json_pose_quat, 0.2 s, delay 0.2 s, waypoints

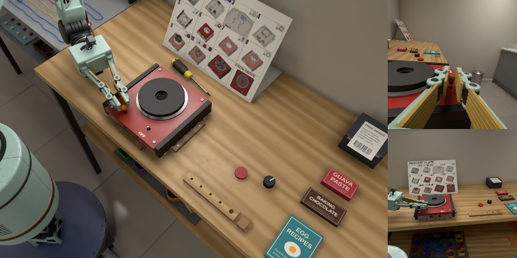R 147 -436 96, -89 -45 -11, -45 89 0, 15. Base. Camera -534 -585 947, 54 -6 -84, -12 -99 0
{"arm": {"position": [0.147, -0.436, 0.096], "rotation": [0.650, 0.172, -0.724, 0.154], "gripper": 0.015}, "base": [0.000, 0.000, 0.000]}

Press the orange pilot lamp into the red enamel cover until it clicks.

{"arm": {"position": [0.146, -0.436, 0.093], "rotation": [0.643, 0.170, -0.731, 0.150], "gripper": 0.009}}
